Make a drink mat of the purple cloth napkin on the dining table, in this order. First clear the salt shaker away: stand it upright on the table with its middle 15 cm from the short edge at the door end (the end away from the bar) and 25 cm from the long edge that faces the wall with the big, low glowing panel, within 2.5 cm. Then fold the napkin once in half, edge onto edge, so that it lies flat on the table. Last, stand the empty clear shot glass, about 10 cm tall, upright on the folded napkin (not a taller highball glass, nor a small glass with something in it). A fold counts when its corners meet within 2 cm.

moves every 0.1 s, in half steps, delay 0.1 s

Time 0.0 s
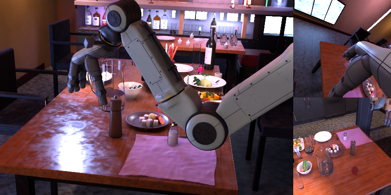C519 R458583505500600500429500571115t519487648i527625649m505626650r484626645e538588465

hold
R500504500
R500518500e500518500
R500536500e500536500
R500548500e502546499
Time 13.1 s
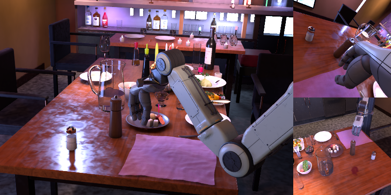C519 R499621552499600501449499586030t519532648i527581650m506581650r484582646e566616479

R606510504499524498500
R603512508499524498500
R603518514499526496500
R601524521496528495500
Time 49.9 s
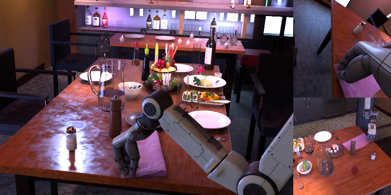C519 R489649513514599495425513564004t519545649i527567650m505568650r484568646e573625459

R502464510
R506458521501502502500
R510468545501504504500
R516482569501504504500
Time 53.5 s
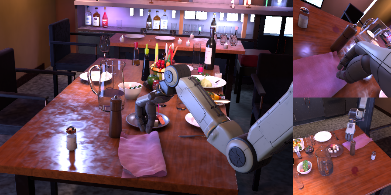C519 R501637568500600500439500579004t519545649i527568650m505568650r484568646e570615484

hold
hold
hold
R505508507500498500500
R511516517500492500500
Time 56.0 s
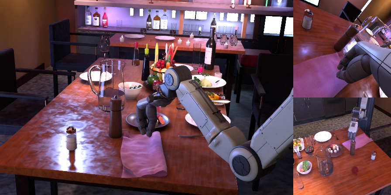C519 R503637561500600500442500582004t519545649i527568650m505568650r484568646e572618479

hold
R495500504498506501500
R491502510498512501500
R483506519496520499500
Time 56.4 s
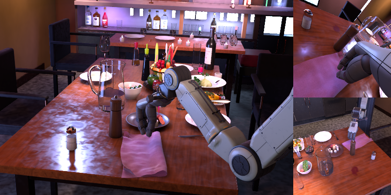C519 R502637561499600499445500583004t519545649i527568650m505568650r484568646e571617480

R477510525494528500500
R473510527494534502500
R475510526494534502500
R476510528494532502500
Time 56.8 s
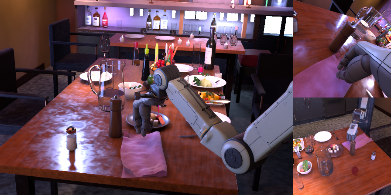C519 R498639566498600495461504592004t519545649i527568650m505568650r484568646e566614483

R474510528494532502500
R474510528495534504500
R475508526495534504500
R479512525495528504500
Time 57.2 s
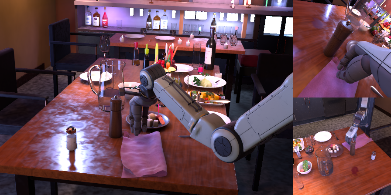C519 R492641572495599491486508599004t519545649i527568650m505568650r484568646e559608488

R481516524497522503500
R485518523501516502500
R488520519503510501500
R490522519500506500500
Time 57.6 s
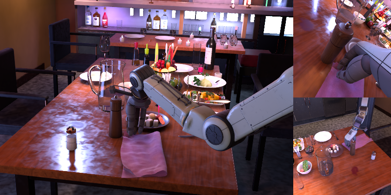C519 R488644578491599490504511599004t519545649i527568650m505568650r484568646e554602492

R493520515500506500500
R495516510
R499514503
R500506500m500501500
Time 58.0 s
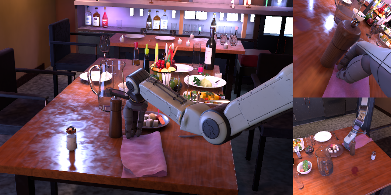C519 R486649581491599490508511599004t519545649i527568650m505567650r484568646e552599494

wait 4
Rm499503501
hold
R500502500
R503492497m500503502
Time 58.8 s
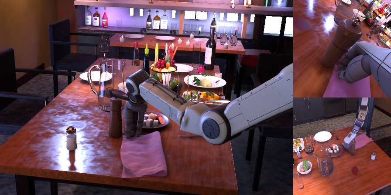C519 R486649581490599491508510599004t519545649i527567650m505567649r484568646e552599494

R506478494
R507464483500496500500m501500500
R510458469501490497500m500498499
R511470443503480497500m500498499
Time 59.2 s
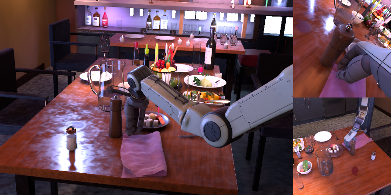C519 R487643578491599491506510599005t519545649i527568650m505569650r484568646e553600493

R512486421505470496500
R513494408507466495500
R514492403507464495500
R515492401504462494500
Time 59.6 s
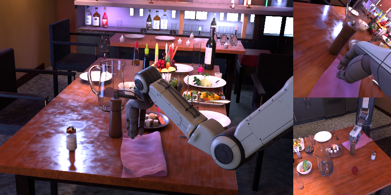C519 R490640561495600494484505599004t519545649i527568650m505568650r484568646e559611482

R513492402505462496500
R512494410505466496500
R511496419505470496500
R509496442504478499500
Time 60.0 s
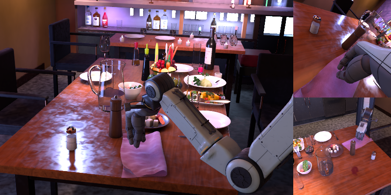C519 R493638541499600499459501591004t519545649i527568650m505568650r484568646e568620469

R506498464502486499500
R503500484
hold
hold
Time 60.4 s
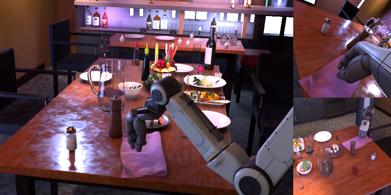C519 R494638534500600501451499587004t519545649i527568650m505568650r484568646e572623464

hold
R497502492497506499500
R491506482497512497500
R485512469494520496500
